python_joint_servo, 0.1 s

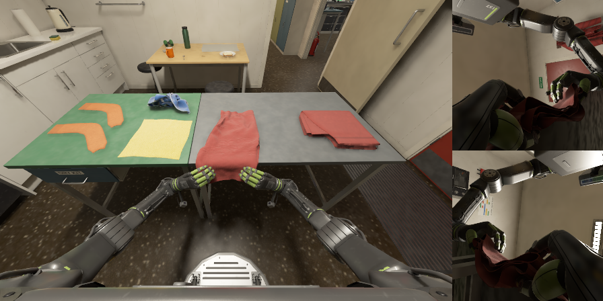R joints 28 20 -40 42 -21 93 0, 469 -76 765, 56 83 8, -64 37 67, 18, tips 15 31 124, 21 63 125, 4 65 124, -13 61 122, -28 90 109. L joints 29 20 -45 43 -17 91 -2, 470 65 767, 56 -83 8, 64 37 -67, 23, tips 15 -27 124, 21 -65 125, 4 -66 125, -13 -64 122, -28 -65 109. Torso joints 361. Base. Head 0 48. Camera 101 0 1328, 67 0 -74, 0 -100 0
right.servo_j([0.481, 0.341, -0.698, 0.726, -0.374, 1.628, -0.002])
right.gripper.move(0.018)
right.move_thumb(0.015, 0.031, 0.124)
right.move_index(0.021, 0.063, 0.125)
right.move_middle(0.004, 0.065, 0.124)
right.move_ring(-0.013, 0.061, 0.122)
right.move_little(-0.028, 0.090, 0.109)
left.servo_j([0.499, 0.355, -0.793, 0.753, -0.299, 1.586, -0.036])
left.gripper.move(0.023)
left.move_thumb(0.015, -0.027, 0.124)
left.move_index(0.021, -0.065, 0.125)
left.move_middle(0.004, -0.066, 0.125)
left.move_ring(-0.013, -0.064, 0.122)
left.move_little(-0.028, -0.065, 0.109)
torso.move(0.361)
base.move(0.000, 0.000, 0.000)
head.move(0.000, 0.836)

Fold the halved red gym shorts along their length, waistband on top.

right.servo_j([0.475, 0.344, -0.698, 0.735, -0.373, 1.625, -0.002])
right.gripper.move(0.012)
right.move_thumb(0.015, 0.033, 0.123)
right.move_index(0.021, 0.061, 0.124)
right.move_ring(-0.013, 0.060, 0.122)
right.move_little(-0.028, 0.074, 0.109)
left.servo_j([0.494, 0.360, -0.792, 0.762, -0.298, 1.583, -0.036])
left.gripper.move(0.016)
left.move_thumb(0.015, -0.031, 0.124)
left.move_index(0.021, -0.062, 0.125)
left.move_middle(0.004, -0.062, 0.125)
left.move_ring(-0.013, -0.063, 0.122)
